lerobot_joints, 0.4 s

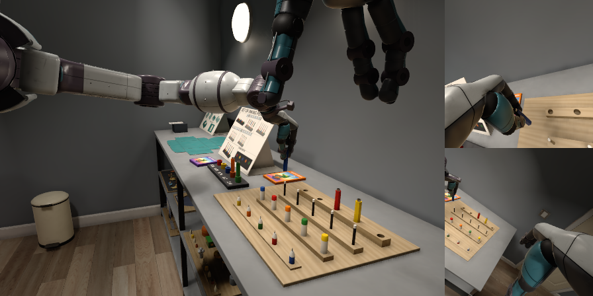R joints 43 108 -4 130 88 -61 43, 546 -408 406, 0 0 -100, 100 0 0, 119, tips 21 -14 152, 30 130 154, 6 130 155. L joints 102 35 -82 88 42 -84 81, 887 164 159, 2 1 -100, -89 -45 -2, 0, tips 21 -44 153, 24 -73 155, 9 -55 80. Torso joints 462. Base. Camera 323 -657 415, 36 90 -23, 93 -37 -2
{"right_j1.pos": 42.7, "right_j2.pos": 108.2, "right_j3.pos": -3.7, "right_j4.pos": 130.1, "right_j5.pos": 88.3, "right_j6.pos": -60.7, "right_j7.pos": 43.3, "right_grip.pos": 100, "right_thumb_x.pos": 21.3, "right_thumb_y.pos": -13.5, "right_thumb_z.pos": 151.9, "right_index_x.pos": 30.0, "right_index_y.pos": 129.6, "right_index_z.pos": 153.6, "right_middle_x.pos": 5.7, "right_middle_y.pos": 130.3, "right_middle_z.pos": 154.5, "left_j1.pos": 102.3, "left_j2.pos": 34.8, "left_j3.pos": -81.5, "left_j4.pos": 87.8, "left_j5.pos": 41.7, "left_j6.pos": -83.6, "left_j7.pos": 80.9, "left_grip.pos": 0, "left_thumb_x.pos": 21.3, "left_thumb_y.pos": -44.3, "left_thumb_z.pos": 152.9, "left_index_x.pos": 24.4, "left_index_y.pos": -73.5, "left_index_z.pos": 154.5, "left_middle_x.pos": 8.5, "left_middle_y.pos": -54.9, "left_middle_z.pos": 79.8, "t1.pos": 461.6, "forward.pos": 0.0, "left.pos": 0.0, "turn_left.pos": 0.0}

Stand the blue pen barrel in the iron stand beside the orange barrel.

{"right_j1.pos": 42.5, "right_j2.pos": 108.3, "right_j3.pos": -3.6, "right_j4.pos": 130.2, "right_j5.pos": 88.2, "right_j6.pos": -60.8, "right_j7.pos": 43.3, "right_grip.pos": 100, "right_thumb_x.pos": 21.2, "right_thumb_y.pos": -13.5, "right_thumb_z.pos": 151.9, "right_index_x.pos": 30.0, "right_index_y.pos": 129.5, "right_index_z.pos": 153.6, "right_middle_x.pos": 5.7, "right_middle_y.pos": 130.2, "right_middle_z.pos": 154.5, "left_j1.pos": 102.7, "left_j2.pos": 46.0, "left_j3.pos": -80.0, "left_j4.pos": 95.6, "left_j5.pos": 44.6, "left_j6.pos": -82.8, "left_j7.pos": 77.3, "left_grip.pos": 0, "left_thumb_x.pos": 23.6, "left_thumb_y.pos": -57.7, "left_thumb_z.pos": 149.1, "left_index_x.pos": 26.3, "left_index_y.pos": -60.6, "left_index_z.pos": 150.4, "left_middle_x.pos": 8.5, "left_middle_y.pos": -54.9, "left_middle_z.pos": 79.6, "t1.pos": 461.8, "forward.pos": 0.1, "left.pos": 0.2, "turn_left.pos": 0.0}
